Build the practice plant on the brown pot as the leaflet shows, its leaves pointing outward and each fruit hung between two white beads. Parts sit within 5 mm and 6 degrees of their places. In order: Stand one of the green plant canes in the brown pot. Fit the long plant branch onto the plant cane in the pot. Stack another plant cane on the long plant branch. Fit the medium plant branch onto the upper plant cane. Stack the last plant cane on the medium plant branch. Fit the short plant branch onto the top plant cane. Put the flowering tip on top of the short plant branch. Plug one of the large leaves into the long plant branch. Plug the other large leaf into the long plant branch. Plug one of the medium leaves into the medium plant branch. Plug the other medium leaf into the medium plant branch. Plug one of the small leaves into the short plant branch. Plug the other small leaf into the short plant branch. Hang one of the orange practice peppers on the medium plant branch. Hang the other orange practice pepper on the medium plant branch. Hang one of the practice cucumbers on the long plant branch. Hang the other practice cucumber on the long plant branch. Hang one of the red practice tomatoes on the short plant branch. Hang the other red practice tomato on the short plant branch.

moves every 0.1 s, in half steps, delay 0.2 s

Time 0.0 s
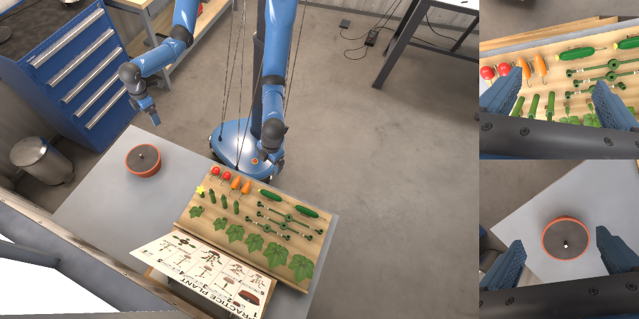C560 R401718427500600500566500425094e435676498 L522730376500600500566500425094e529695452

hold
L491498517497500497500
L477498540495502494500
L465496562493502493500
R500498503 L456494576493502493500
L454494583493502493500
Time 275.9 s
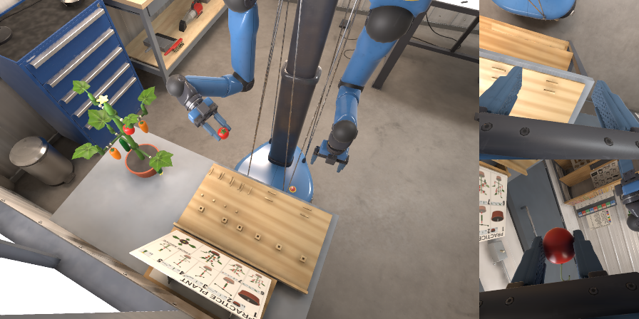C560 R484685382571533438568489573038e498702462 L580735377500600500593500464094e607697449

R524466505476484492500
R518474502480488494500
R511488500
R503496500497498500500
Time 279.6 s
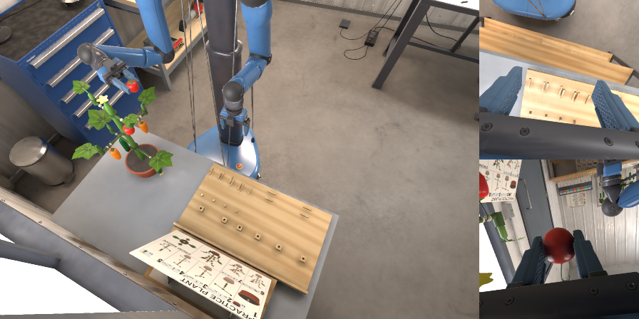C560 R394677431580518442559501581038e404702509 L485735424500600500593500463094e513697495

B497466499
B497470500
B497474500
B498479499
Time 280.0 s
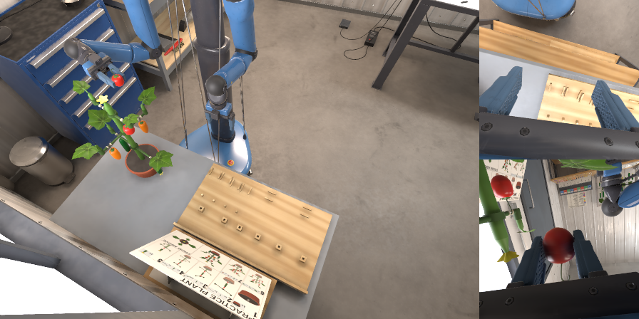C560 R380677438580518442559501581038e390702516 L471735430500600500593500463094e499697502

B499484499
B499490500
B500495500
hold
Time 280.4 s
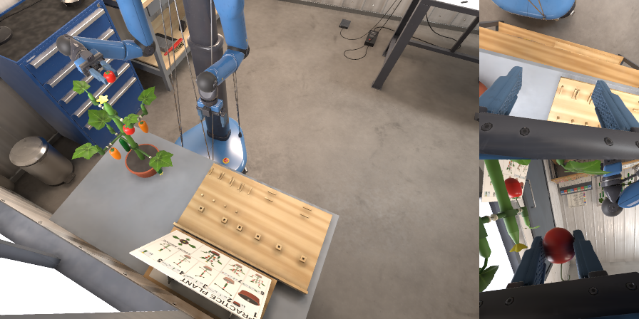C560 R373677442580517442559501581038e384702520 L464734434500600500593500463094e493697505

hold
hold
hold
hold
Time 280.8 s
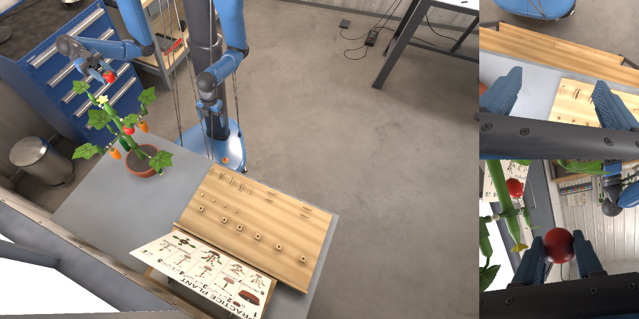C560 R374677441579518442559501581038e383702520 L464735433500600500593500463094e492697505

R499524487500498497500
R502550470500496494500
R504566458501496499500
R503574453503500503500
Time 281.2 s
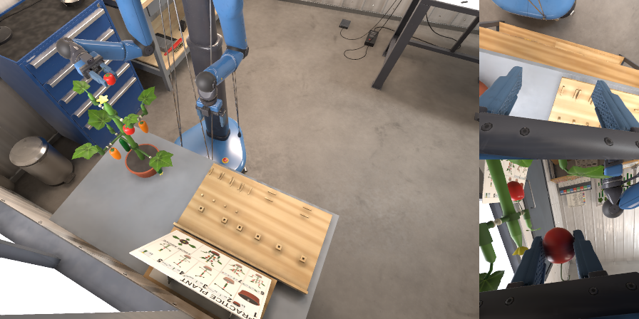C560 R374682438581516443557500582038e383702520 L464735434500600500593500463094e492697505

R498574450503502503500
R495568450501504504500
R493556457
R493542463499502501500
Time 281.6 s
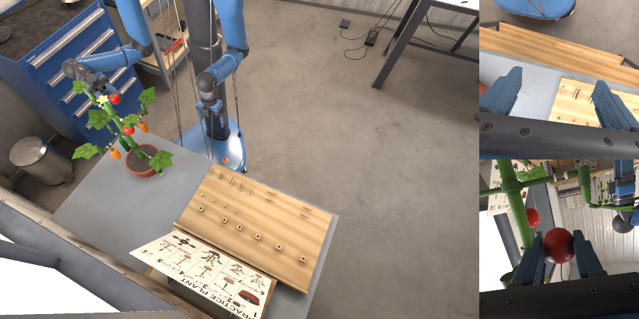C560 R374698427581518444557500582038e381702518 L464735434500600500593500463094e492697505

R480520455
R467506446
R465498451500500500500
R472494461
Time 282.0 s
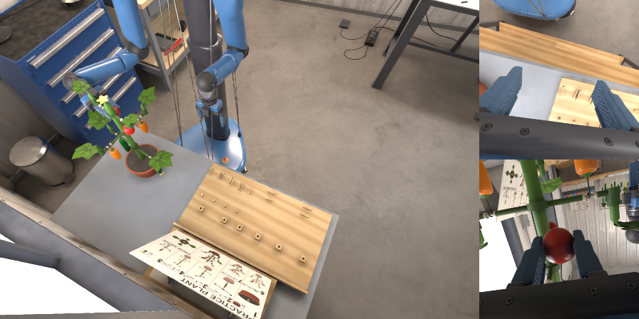C560 R370704417580517443558501582038e375701511 L464735434500600500593500463094e492697505

R481488474
R489482485
R497478497
R501478504
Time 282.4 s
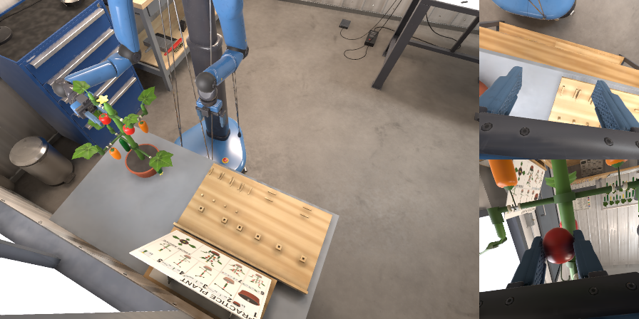C560 R365701411580517443558500582038e370700505 L464735434500600500593500463094e492697505

R504480507
R507484510
hold
hold
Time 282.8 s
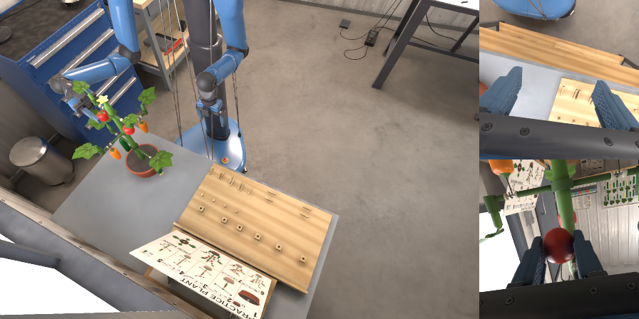C560 R366697412580517443558500581038e371700506 L464735434500600500593500463094e492697505

hold
R505500506
R510502510
R510504510
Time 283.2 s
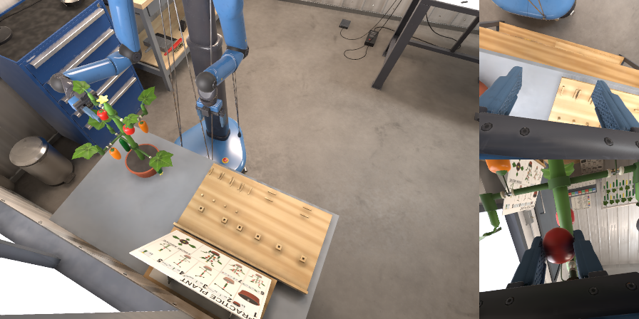C560 R366697413580517443558500582038e371700506 L464735434500600500593500463094e492697505

R507508510
R504512507
R503512503
R501508501
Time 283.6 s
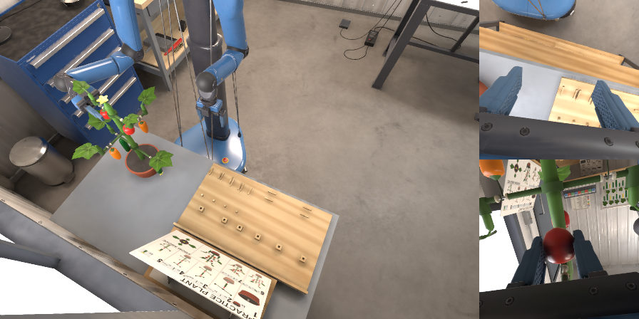C560 R368699415580517443558500582038e373701508 L464735434500600500593500463094e492697505

R500504500
R500502500
hold
hold
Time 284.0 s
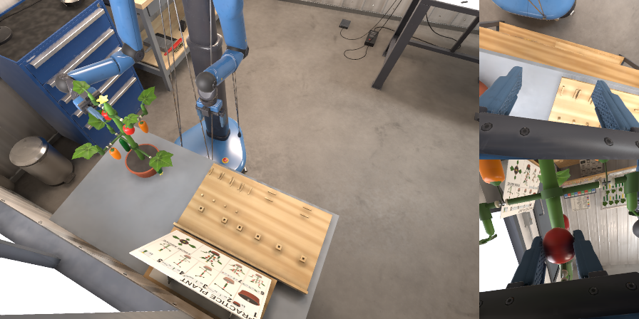C560 R368700415580517443558500582038e373701509 L464735434500600500593500463094e492697505

hold
R500500500500500500511
hold
hold
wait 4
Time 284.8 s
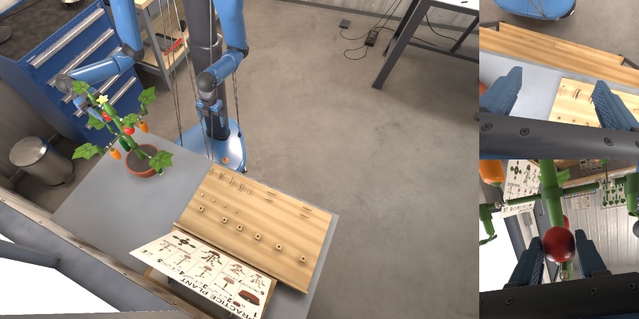C560 R368700415580517443558500582049e373701509 L464735434500600500593500463094e492697505

hold
hold
R493498507
R484496512
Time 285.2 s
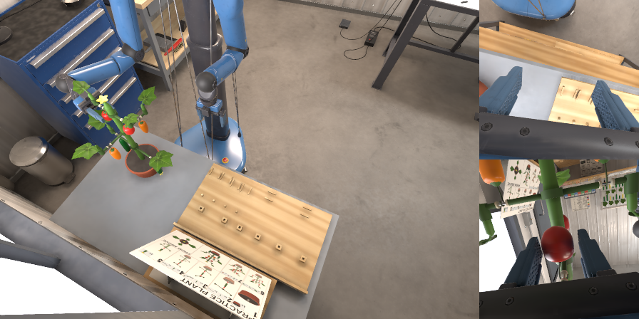C560 R368700415580517443558500582049e373701509 L464735434500600500593500463094e492697505

R472492520
R465494530
R475510553511502503500
R496528572521504505500
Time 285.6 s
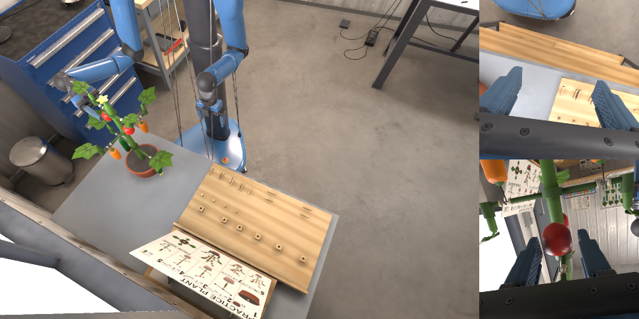C560 R364699419580517443558500581049e372700509 L464735434500600500593500463094e492697505

R531542572524498499500
R563550562524490494540
R579550552523486490540
R583546548522484485540
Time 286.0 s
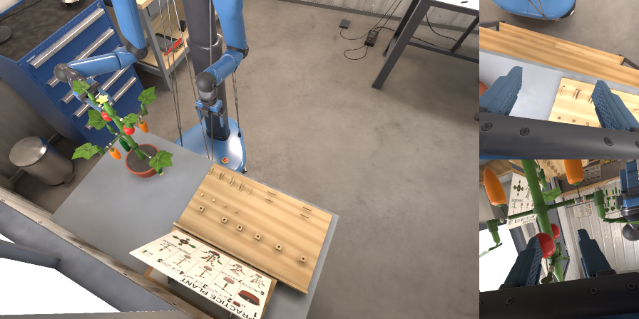C560 R366706433580526446558489581049e380702517 L464735434500600500593500463094e492697505

R585542550520482484540
R585538550518480484500
R583536551516482482500
R583536554515484484500
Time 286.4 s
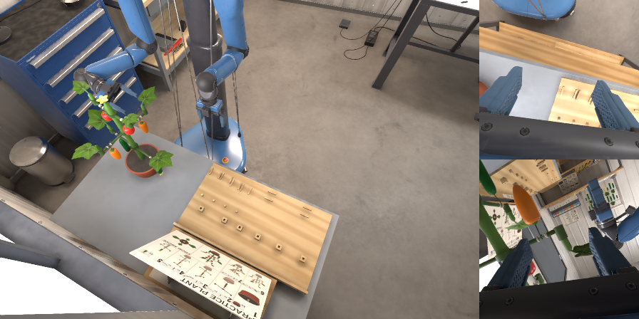C560 R384716444589524461545470584090e388701526 L464735434500600500593500463094e492697505

R581534555513488485500
R580534554512490486500
R577534551508494488500
R573532547506498489500
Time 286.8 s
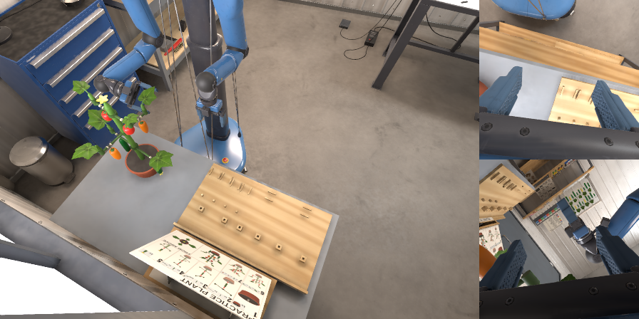C560 R403724455595516473532456584094e394699536 L464735434500600500593500463094e492697505

R562526538503504492500
R548522529502508496500
R526512514
hold
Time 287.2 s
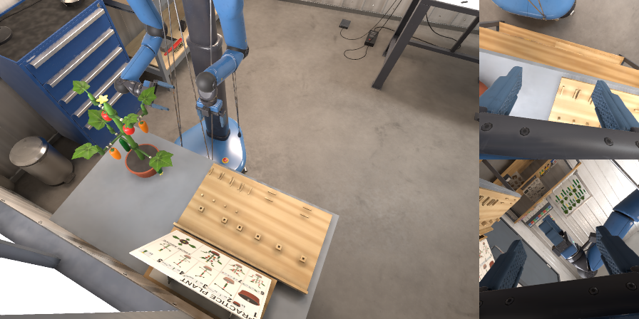C560 R418731465596510474528451582094e397696548 L464735434500600500593500463094e492697505

R499500499
hold
R500500500
hold
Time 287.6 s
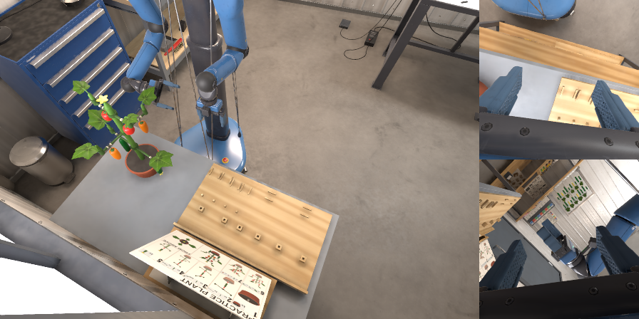C560 R420732466595510472529450582094e397695549 L464735434500600500593500463094e492697505

hold
hold
hold
hold
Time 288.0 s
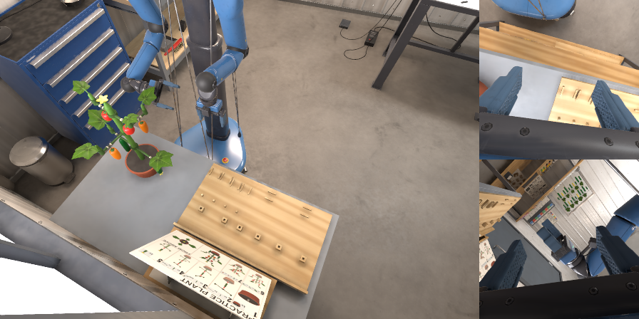C560 R420732466595510472529450582094e397695549 L464735434500600500593500463094e492697505

hold
hold
hold
hold
